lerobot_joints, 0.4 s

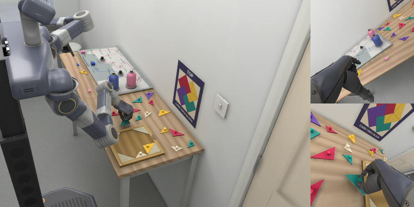R joints -8 35 -62 82 -6 -101 89, 446 42 48, 0 0 -100, 90 -43 0, 2, tips 15 34 124, 16 57 125, 6 44 67, -10 40 60, -21 40 54. L joints 37 102 103 97 -73 -101 -132, 238 563 221, 0 0 -100, -100 0 0, 72, tips 15 12 123, 15 -106 124, 6 -44 74, -10 -40 66, -22 -39 60. Torso joints 661. Base. Camera -54 -1153 1094, 40 71 -58, 89 -44 8
{"right_j1.pos": -7.9, "right_j2.pos": 35.5, "right_j3.pos": -62.2, "right_j4.pos": 82.3, "right_j5.pos": -6.2, "right_j6.pos": -100.8, "right_j7.pos": 89.3, "right_grip.pos": 2, "right_thumb_x.pos": 15.1, "right_thumb_y.pos": 33.9, "right_thumb_z.pos": 124.1, "right_index_x.pos": 16.3, "right_index_y.pos": 56.9, "right_index_z.pos": 124.8, "right_middle_x.pos": 6.4, "right_middle_y.pos": 44.0, "right_middle_z.pos": 67.3, "right_ring_x.pos": -9.6, "right_ring_y.pos": 40.5, "right_ring_z.pos": 60.1, "right_little_x.pos": -21.3, "right_little_y.pos": 40.4, "right_little_z.pos": 54.1, "left_j1.pos": 36.7, "left_j2.pos": 101.8, "left_j3.pos": 103.2, "left_j4.pos": 96.8, "left_j5.pos": -72.8, "left_j6.pos": -100.6, "left_j7.pos": -131.8, "left_grip.pos": 75, "left_thumb_x.pos": 15.1, "left_thumb_y.pos": 12.3, "left_thumb_z.pos": 123.0, "left_index_x.pos": 15.3, "left_index_y.pos": -105.6, "left_index_z.pos": 123.7, "left_middle_x.pos": 6.2, "left_middle_y.pos": -43.7, "left_middle_z.pos": 74.2, "left_ring_x.pos": -9.7, "left_ring_y.pos": -40.2, "left_ring_z.pos": 66.0, "left_little_x.pos": -21.5, "left_little_y.pos": -39.4, "left_little_z.pos": 59.6, "t1.pos": 660.9, "forward.pos": 0.0, "left.pos": 0.0, "turn_left.pos": 0.0}

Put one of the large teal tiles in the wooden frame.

{"right_j1.pos": 8.1, "right_j2.pos": 35.4, "right_j3.pos": -67.9, "right_j4.pos": 91.8, "right_j5.pos": -1.8, "right_j6.pos": -92.2, "right_j7.pos": 69.2, "right_grip.pos": 0, "right_thumb_x.pos": 15.3, "right_thumb_y.pos": 38.6, "right_thumb_z.pos": 122.8, "right_index_x.pos": 16.9, "right_index_y.pos": 52.5, "right_index_z.pos": 123.4, "right_middle_x.pos": 6.4, "right_middle_y.pos": 44.0, "right_middle_z.pos": 66.3, "right_ring_x.pos": -9.7, "right_ring_y.pos": 41.2, "right_ring_z.pos": 59.6, "right_little_x.pos": -21.2, "right_little_y.pos": 41.0, "right_little_z.pos": 53.8, "left_j1.pos": 36.7, "left_j2.pos": 101.8, "left_j3.pos": 103.2, "left_j4.pos": 96.8, "left_j5.pos": -72.8, "left_j6.pos": -100.6, "left_j7.pos": -131.8, "left_grip.pos": 75, "left_thumb_x.pos": 15.1, "left_thumb_y.pos": 12.0, "left_thumb_z.pos": 123.1, "left_index_x.pos": 15.4, "left_index_y.pos": -105.7, "left_index_z.pos": 124.1, "left_middle_x.pos": 6.0, "left_middle_y.pos": -43.3, "left_middle_z.pos": 74.7, "left_ring_x.pos": -9.8, "left_ring_y.pos": -40.2, "left_ring_z.pos": 65.9, "left_little_x.pos": -21.4, "left_little_y.pos": -39.4, "left_little_z.pos": 59.6, "t1.pos": 661.1, "forward.pos": -0.2, "left.pos": 0.2, "turn_left.pos": 0.0}
